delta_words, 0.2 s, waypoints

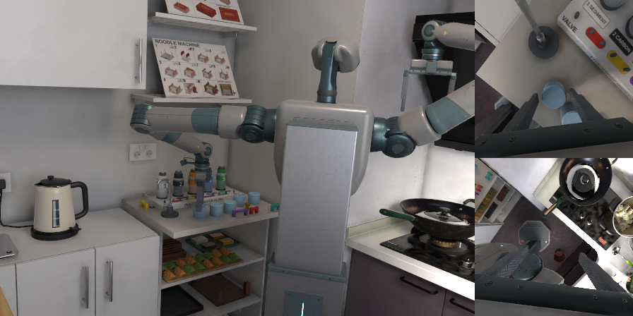R 649 83 1475, 0 100 0, 94 0 -35, 128. L -131 600 1855, 0 100 0, 1 0 100, 78. Base. Camera 651, 1 19 98, 100 -6 0

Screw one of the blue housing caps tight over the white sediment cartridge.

R left 1 away 1 L down 34 tipaway 0 B500500500
